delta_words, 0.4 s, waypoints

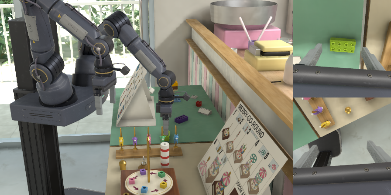R -161 504 1304, 0 100 0, -31 0 -95, 110. L 71 698 1517, 0 100 0, -10 0 -100, 88. Base. Camera 747, -1 34 94, 100 2 0

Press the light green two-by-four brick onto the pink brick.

R right 0 tipaway 0 L down 30 tipaway 0 close 40
